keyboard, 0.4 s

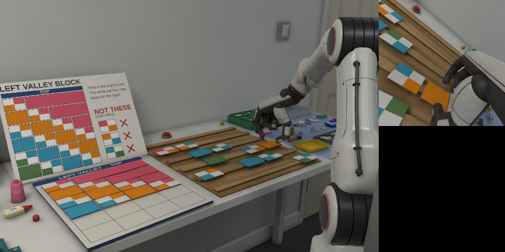R 304 444 1287, 2 100 -1, -60 2 80, 33, tips 22 29 161, 22 105 162, 9 62 105, -14 57 94, -30 56 85. Base. Camera 479, 1 30 96, 100 -2 0

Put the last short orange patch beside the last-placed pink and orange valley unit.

> d1 f11
